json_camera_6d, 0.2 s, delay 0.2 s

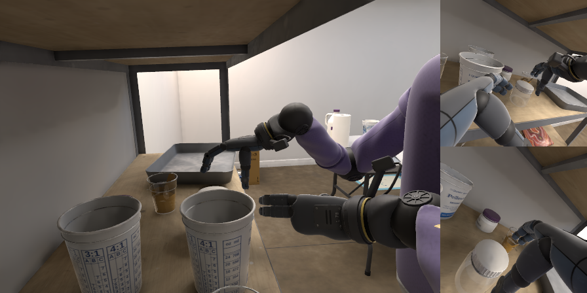R 13 68 616, -32 91 25, -90 -38 22, 83, tips 17 -11 104, 26 92 107, 7 92 107. L 138 110 485, -5 23 97, 100 3 4, 83, tips 17 19 100, 26 -100 102, 7 -100 102. Camera 339, -4 -97 -25
{"right": {"position": [0.013, 0.068, 0.616], "rotation": [-0.292, 0.157, -0.944, -0.901, -0.375, 0.217], "gripper": 0.083, "thumb": [0.017, -0.011, 0.104], "index": [0.026, 0.092, 0.107], "middle": [0.007, 0.092, 0.107]}, "left": {"position": [0.138, 0.110, 0.485], "rotation": [0.021, -0.973, 0.228, 0.999, 0.031, 0.040], "gripper": 0.083, "thumb": [0.017, 0.019, 0.100], "index": [0.026, -0.100, 0.102], "middle": [0.007, -0.100, 0.102]}}

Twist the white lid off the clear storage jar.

{"right": {"position": [-0.005, 0.073, 0.605], "rotation": [-0.430, 0.208, -0.879, -0.900, -0.179, 0.398], "gripper": 0.083, "thumb": [0.017, -0.011, 0.104], "index": [0.026, 0.092, 0.107], "middle": [0.007, 0.092, 0.107]}, "left": {"position": [0.111, 0.138, 0.519], "rotation": [-0.080, -0.995, 0.060, 0.966, -0.063, 0.251], "gripper": 0.083, "thumb": [0.017, 0.019, 0.100], "index": [0.026, -0.100, 0.102], "middle": [0.007, -0.100, 0.102]}}
